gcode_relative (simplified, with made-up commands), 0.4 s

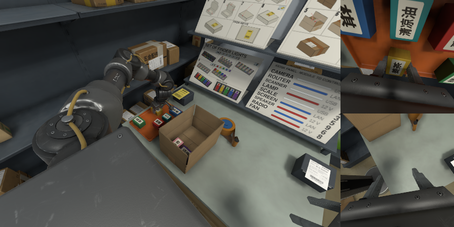R 433 -138 235, 12 52 -85, 98 -22 0, 79. L 480 627 29, -1 35 -94, -100 -2 0, 49. Base. Head 49 46. Camera 103 61 696, 46 52 -72, 75 -66 0

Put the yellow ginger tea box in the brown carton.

T2 G91 G1 X2.4 Y-20.0 Z80.8 A-0.4 B0.1 C-5.3 S37.9
